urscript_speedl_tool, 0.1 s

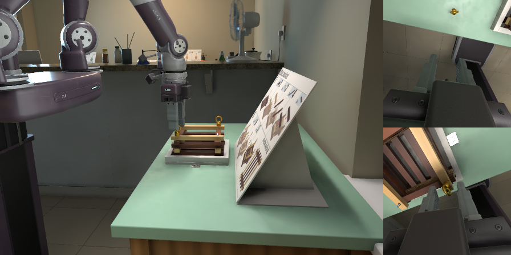R -49 222 917, 0 100 0, -37 0 -93, 36. L -96 171 1201, -1 100 0, -10 -1 -100, 36. Base. Camera 338, -1 25 97, 100 2 0

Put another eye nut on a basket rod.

speedl(in_tool([0.000, 0.111, -0.178, 0.01, 0.01, 0.26]), a=5) # right
rq_move(158) # right
speedl(in_tool([0.054, 0.017, 0.041, 0.00, 0.07, 0.70]), a=5) # left
rq_move(158) # left
set_base([0.000, 0.000, 0.00])
